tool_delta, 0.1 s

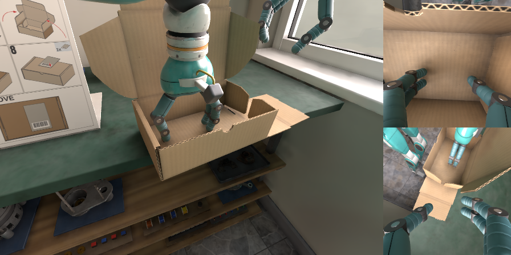R 187 72 392, -37 91 -18, -76 -19 62, 53, tips 0 -36 145, 12 35 146, -12 34 146. L -8 215 275, -1 100 6, -89 2 -45, 78, tips 0 48 146, 12 -46 147, -12 -48 147. Base. Head -27 38. Camera 1035, 0 61 79, 100 0 0

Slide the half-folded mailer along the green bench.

R499502500500500500501t500500500i500500500m500500500 L502502515497500500505t500500500i500493501m500500500 B500500500
